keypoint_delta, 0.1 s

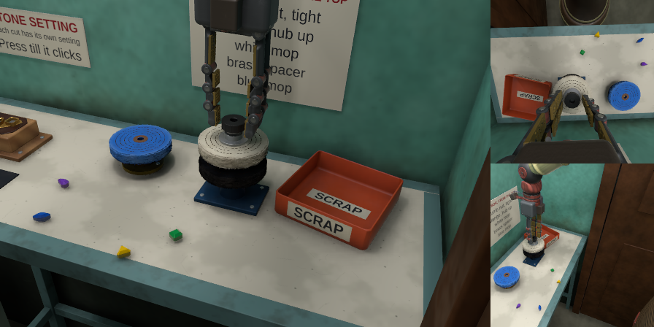R -6 283 547, -1 100 1, -95 -1 31, 43. Camera 424, 2 55 83, 100 -3 0

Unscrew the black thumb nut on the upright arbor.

R499501501481499503523500495
